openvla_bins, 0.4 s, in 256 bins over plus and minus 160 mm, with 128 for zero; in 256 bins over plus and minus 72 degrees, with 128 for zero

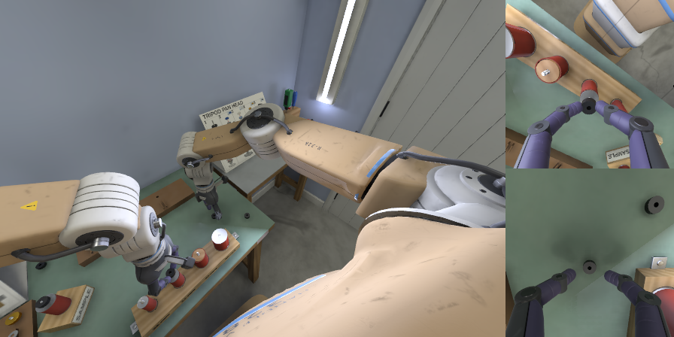R -154 166 652, 0 73 68, 68 50 -54, 39, tips 0 -27 146, 0 28 147. L -213 267 433, -8 72 69, -13 68 -72, 15, tips 0 15 146, 0 -17 146. Base. Camera 610, 0 -73 -69

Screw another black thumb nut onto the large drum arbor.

128 141 140 128 128 128 43 128 131 128 128 123 126 128 135 135 128 128 128 2 128 128 128 128 128 128 128 128 128
